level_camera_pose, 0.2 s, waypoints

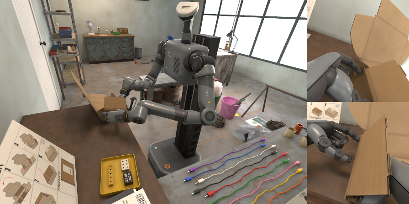R -184 578 830, 26 85 -46, -91 6 -41, 84, tips 15 -25 115, 29 108 123, 6 44 75, -13 40 67. L -227 523 763, -43 44 79, 88 1 47, 39, tips 17 -9 124, 27 -84 125, 6 -44 75, -13 -40 67. Base. Camera 614, 2 49 87, 100 -4 0
R454644457526585454409506459084t500500500i500500500m500500500r500500500 L443631441457544579588501547039t500500500i500500500m500500500r500500500 B500500500

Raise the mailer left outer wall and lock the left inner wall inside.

R453646456529585455410507456069t498509504i500499500m500500501 L443630443459543581589501545023i498526496
